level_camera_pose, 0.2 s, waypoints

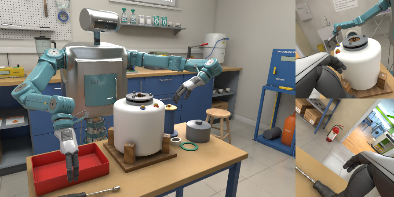R -240 415 613, 0 100 0, 41 0 -91, 74, tips 15 2 124, 21 92 125, 4 92 125. L 176 268 1027, -36 88 30, 69 4 72, 77, tips 15 -1 125, 21 -93 126, 4 -93 125. Base. Camera 1243, 1 26 97, 100 -3 0
R440604403500600500541500409074t500500500i500500500m500500500 L544567507464588530569504572077t500500500i500500500m500500500 B500500500

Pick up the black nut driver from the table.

L544580510475594525579505562077t500501500i500501500
